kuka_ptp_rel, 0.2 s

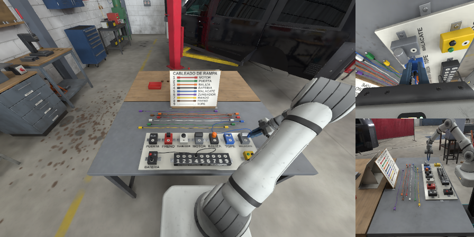R joints 49 42 94 26 69 -144, 455 -322 945, 9 53 -85, -98 17 1, 13. Torso joints 528. Base. Head 0 46. Camera 4 150 1561, 70 0 -72, 0 -100 0

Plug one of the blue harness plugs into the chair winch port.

PTP_REL {A1 0.12, A2 1.55, A3 -0.13, A4 0.44, A5 -0.82, A6 -0.82}
GRIP(0.0)
